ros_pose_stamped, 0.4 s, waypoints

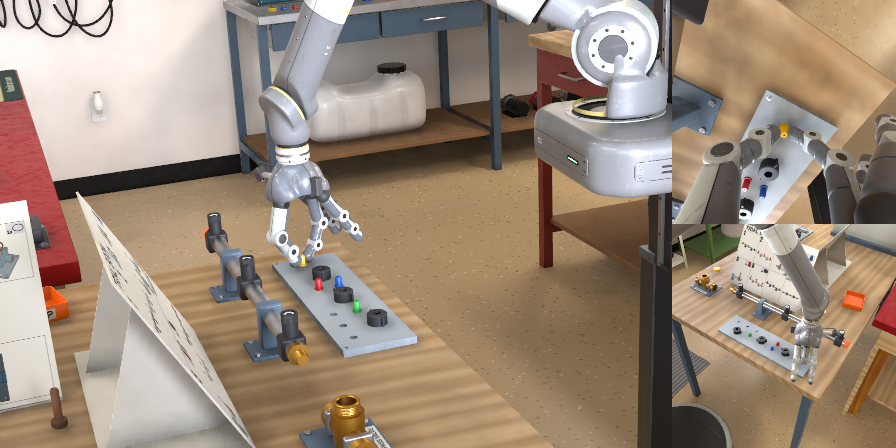R 498 -369 38, 0 0 -100, -85 -53 0, 8, tips 0 -16 176, 30 118 162, 0 15 178, -30 117 164. Base. Camera 786 1535 735, -17 -93 -32, -98 21 -7
pose: {position: {x: 0.4983, y: -0.3691, z: 0.0383}, orientation: {x: 0.875, y: -0.484, z: -0.001, w: 0.000}}
gripper: {position: 0.0077}
thumb: {thumb_x: 0.0000, thumb_y: -0.0165, thumb_z: 0.1758}
index: {index_x: 0.0303, index_y: 0.1179, index_z: 0.1624}
middle: {middle_x: 0.0000, middle_y: 0.0145, middle_z: 0.1782}
ring: {ring_x: -0.0303, ring_y: 0.1170, ring_z: 0.1637}
base: {forward: 0.0000, left: 0.0000, turn_left: 0.000}

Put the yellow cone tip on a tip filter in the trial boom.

pose: {position: {x: 0.5035, y: -0.3451, z: 0.0625}, orientation: {x: 0.875, y: -0.484, z: 0.003, w: 0.000}}
gripper: {position: 0.0000}
thumb: {thumb_x: 0.0000, thumb_y: -0.0117, thumb_z: 0.1741}
index: {index_x: 0.0303, index_y: 0.1052, index_z: 0.1709}
middle: {middle_x: 0.0000, middle_y: 0.0060, middle_z: 0.1753}
ring: {ring_x: -0.0303, ring_y: 0.1121, ring_z: 0.1670}
base: {forward: 0.0003, left: 0.0000, turn_left: 0.000}
